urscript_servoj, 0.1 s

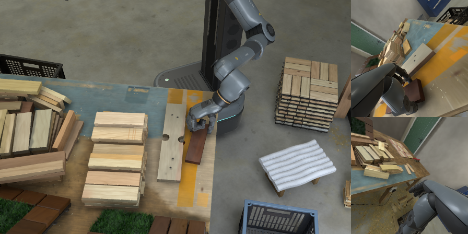R joints 89 39 -57 95 -119 94 -111, 538 52 1015, 0 0 -100, 100 0 0, 96, tips 17 -13 122, 29 106 124, 6 107 125, -18 107 121. L joints -29 35 49 107 71 -73 -57, 308 646 769, 14 23 -96, -94 33 -5, 28, tips 13 -14 123, 26 -72 125, 6 -44 71, -13 -40 63. Torso joints 547. Camera 698 1406 1853, -24 -60 -77, -93 37 0
servoj([1.5543, 0.6850, -0.9929, 1.6563, -2.0682, 1.6468, -1.9418]) # right
rq_move(0) # right
set_thumb([0.017, -0.013, 0.122]) # right
set_index([0.029, 0.106, 0.124]) # right
set_middle([0.006, 0.107, 0.125]) # right
set_ring([-0.018, 0.107, 0.121]) # right
servoj([-0.5022, 0.6182, 0.8498, 1.8742, 1.2464, -1.2664, -0.9980]) # left
rq_move(181) # left
set_thumb([0.013, -0.014, 0.123]) # left
set_index([0.026, -0.072, 0.125]) # left
set_middle([0.006, -0.044, 0.071]) # left
set_ring([-0.013, -0.040, 0.063]) # left
set_torso([0.547])

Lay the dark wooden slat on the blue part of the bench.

servoj([1.5538, 0.6870, -0.9922, 1.6589, -2.0677, 1.6469, -1.9412]) # right
servoj([-0.5183, 0.6210, 0.8781, 1.9238, 1.2460, -1.2751, -0.9777]) # left
rq_move(222) # left
set_thumb([0.020, -0.051, 0.114]) # left
set_index([0.023, -0.039, 0.112]) # left
set_middle([0.006, -0.044, 0.069]) # left
set_ring([-0.013, -0.040, 0.060]) # left
